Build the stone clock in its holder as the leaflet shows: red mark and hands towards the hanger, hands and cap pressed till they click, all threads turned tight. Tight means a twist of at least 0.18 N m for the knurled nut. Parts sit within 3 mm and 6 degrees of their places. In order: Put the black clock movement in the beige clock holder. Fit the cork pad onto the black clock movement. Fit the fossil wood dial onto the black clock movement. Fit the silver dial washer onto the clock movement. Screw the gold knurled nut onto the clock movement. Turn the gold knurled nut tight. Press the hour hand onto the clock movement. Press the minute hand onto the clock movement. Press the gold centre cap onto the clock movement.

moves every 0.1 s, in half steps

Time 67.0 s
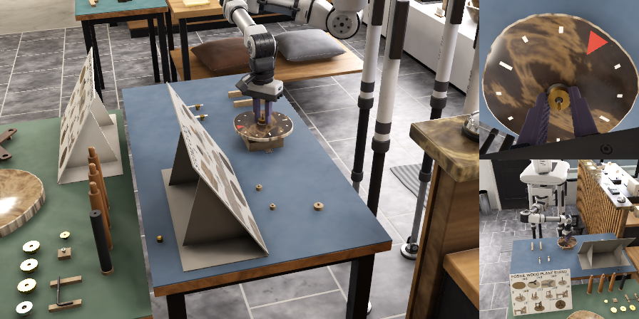C532 R511690610500600500420500560024e492620697

R500502500502628501500
R500502500502628501500
R500502500502630501500
R500502500502630501500
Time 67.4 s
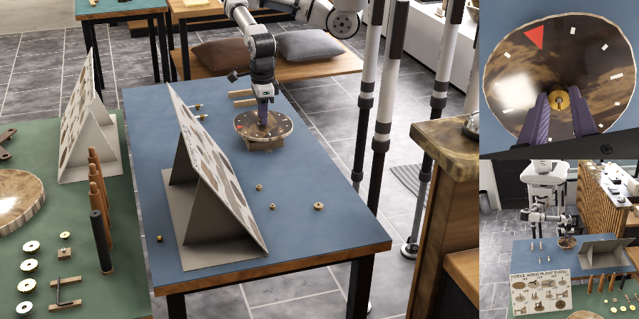C532 R511691610500600500496500600024e492616697

R500502500502628501500
R500502500502628501500
R500502500500620500513e505480497
R500502500500578500500
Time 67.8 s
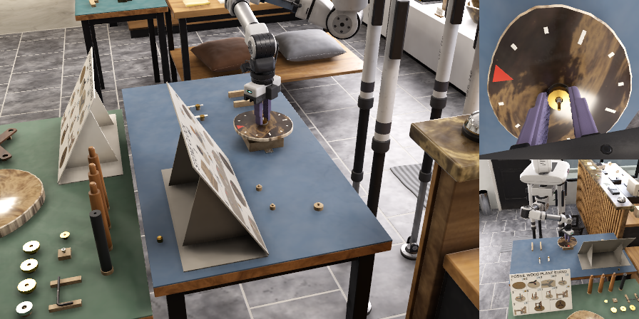C532 R511691610500600500574500567024e494611696

R500500500500522500500
R500500500501454498500
R500500500501404498500
R499500502500378500500
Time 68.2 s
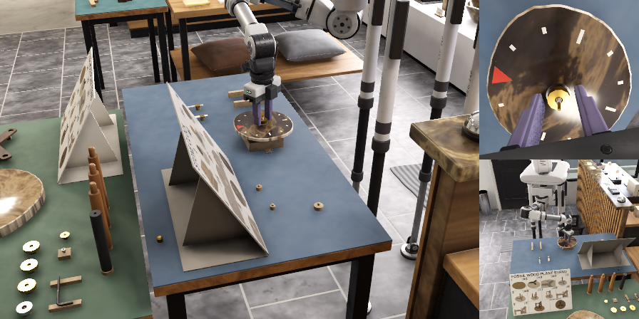C532 R511691610500600501561499579037e493612696

R500500500498372499500
R500500500498372499500
R498500499498372499500
R500500500500372500500
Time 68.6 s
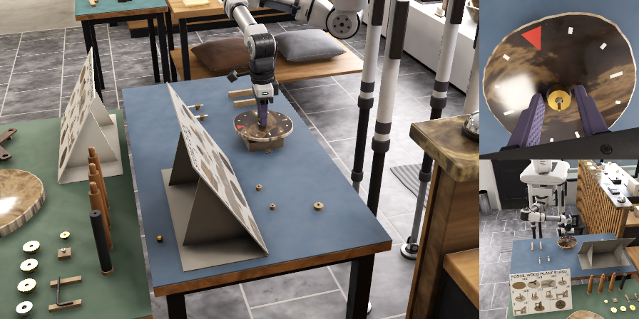C532 R511691610500600500477500597037e492617697

R500500500500372500500e494528501
R500500500500372500500
R500502500498372499500
R500500500500372500500
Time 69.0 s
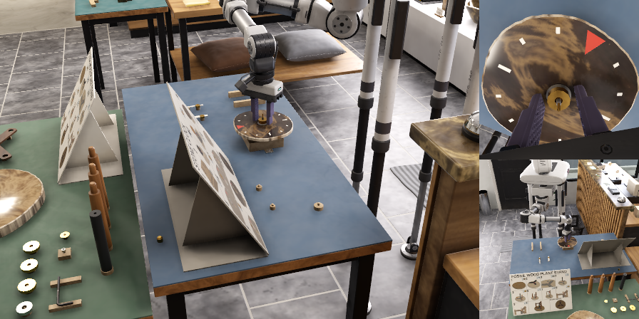C532 R511691610500600500410500544037e491622698

R500500500500372500500
R500500500500372500500
R500500500500372497500
R500500500500372497500
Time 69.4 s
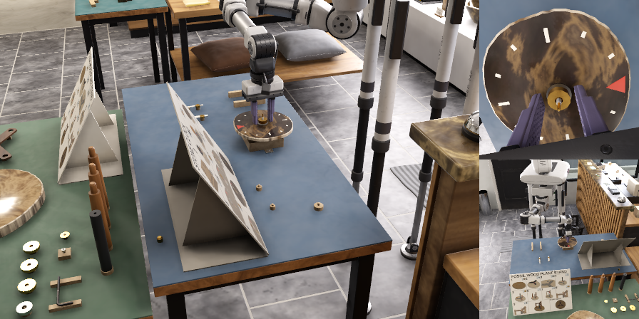C532 R511691610500600500409500459037e491625698

R500500500500372500500
R500500500500372500500
R500500500500372500500
R500500500500372497500e498520499
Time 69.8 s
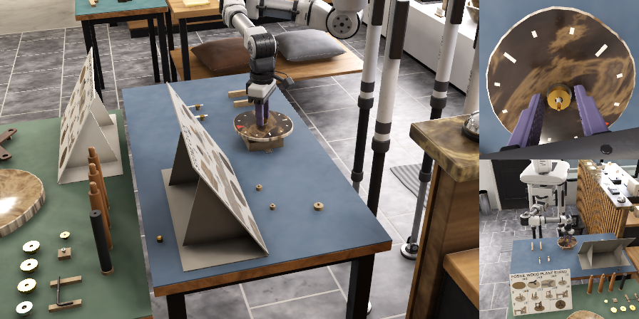C532 R511691610500600500474500403037e491627698

R500500500498372499500
R500500500500372500500
R500500500500372500500
R500500500500372500500
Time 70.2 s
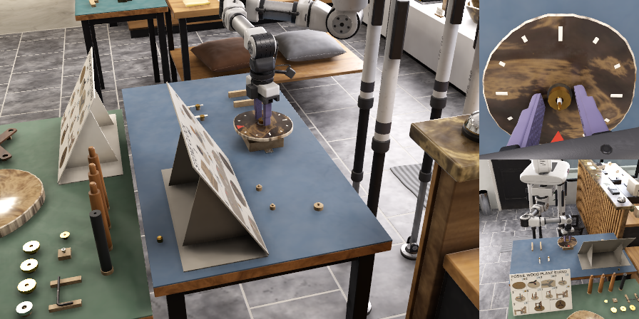C532 R511691610500600500558500419037e490630698

R500500500500372500500
R500500500500372500500
R501500498501380498476e498514496
R500500500501420498500
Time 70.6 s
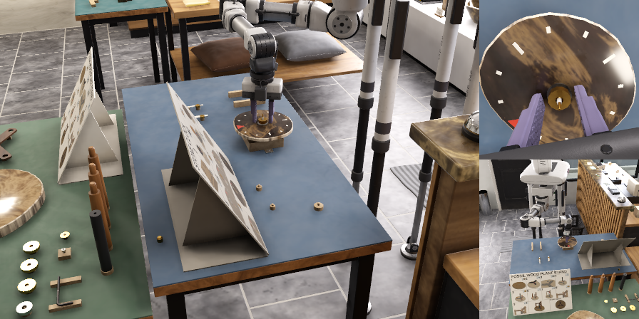C532 R511691610500600500600500492037e490632698

R500502500500466500500
hold
R500500500
hold
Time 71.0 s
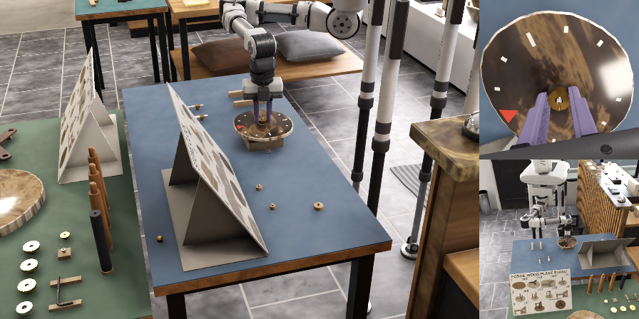C532 R511691610500600500600500507023e490633698

hold
hold
R500500500500550500500
R500500500500598500500
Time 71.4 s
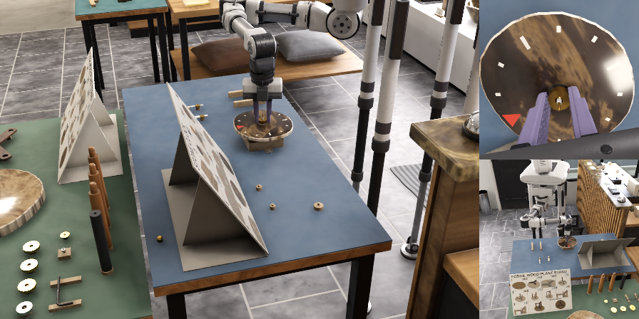C532 R511691610500600500599500486023e490633698

R500500500500626500500
R500500500500628500500
R500500500502628501500e500494497
R500500500502628501500
